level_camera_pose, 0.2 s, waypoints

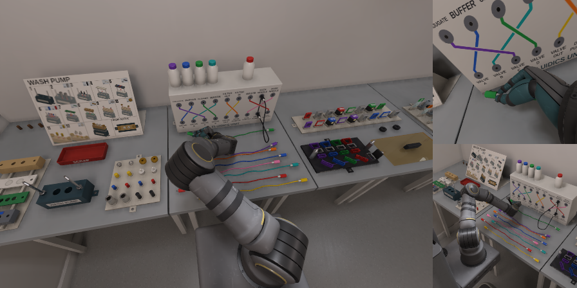R -98 625 567, -89 43 17, 27 17 95, 0, tips 12 29 105, 15 44 106, 6 36 56. Base. Head -10 51. Camera 675, 0 78 63, 100 0 0
R476656392411543517527517595000t500500500i500500500m500500500 B500500500 E500500

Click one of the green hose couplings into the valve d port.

R483653391416536540550523583000t501508498i501494498
